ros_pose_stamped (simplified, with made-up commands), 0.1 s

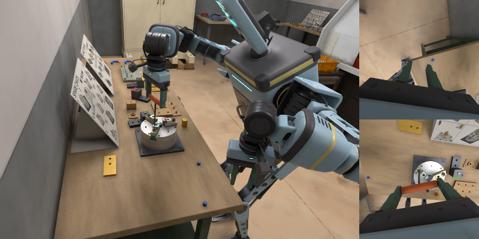R 547 31 247, 0 -1 -100, 35 -94 1, 89. L 383 428 182, 0 0 -100, 87 -49 0, 36. Base. Camera 714 813 661, -28 -80 -53, -96 28 8
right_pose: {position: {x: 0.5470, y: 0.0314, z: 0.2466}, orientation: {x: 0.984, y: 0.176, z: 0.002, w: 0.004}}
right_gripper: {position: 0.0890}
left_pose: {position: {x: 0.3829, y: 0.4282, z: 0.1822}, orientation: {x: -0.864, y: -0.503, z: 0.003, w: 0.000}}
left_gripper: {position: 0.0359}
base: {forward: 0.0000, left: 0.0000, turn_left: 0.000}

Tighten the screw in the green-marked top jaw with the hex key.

right_pose: {position: {x: 0.5472, y: 0.0313, z: 0.2475}, orientation: {x: 0.910, y: 0.415, z: 0.002, w: 0.004}}
right_gripper: {position: 0.0791}
left_pose: {position: {x: 0.3830, y: 0.4280, z: 0.1821}, orientation: {x: -0.864, y: -0.503, z: 0.003, w: 0.000}}
